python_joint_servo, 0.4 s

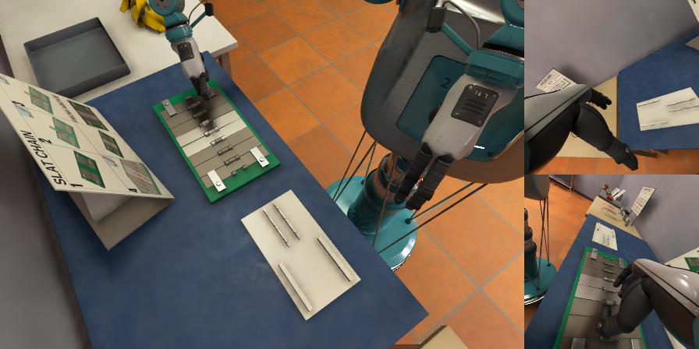R joints 66 110 -102 84 152 -60 -94, 200 -571 105, -13 16 -98, 78 63 0, 29, tips 16 17 107, 16 77 108, 6 43 74. L joints 101 -1 -76 117 67 -115 109, 341 -58 322, 0 0 -100, -100 0 0, 96, tips 15 12 123, 21 -106 124, 4 -106 125. Torso joints 373. Base. Camera 644 -133 702, -42 -26 -87, -50 87 -2
right.servo_j([1.155, 1.922, -1.784, 1.469, 2.657, -1.051, -1.635])
right.gripper.move(0.029)
right.move_thumb(0.016, 0.017, 0.107)
right.move_index(0.016, 0.077, 0.108)
right.move_middle(0.006, 0.043, 0.074)
left.servo_j([1.770, -0.011, -1.323, 2.039, 1.176, -2.006, 1.895])
left.gripper.move(0.096)
left.move_thumb(0.015, 0.012, 0.123)
left.move_index(0.021, -0.106, 0.124)
left.move_middle(0.004, -0.106, 0.125)
torso.move(0.373)
base.move(0.000, 0.000, 0.000)

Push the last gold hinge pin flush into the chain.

finish()
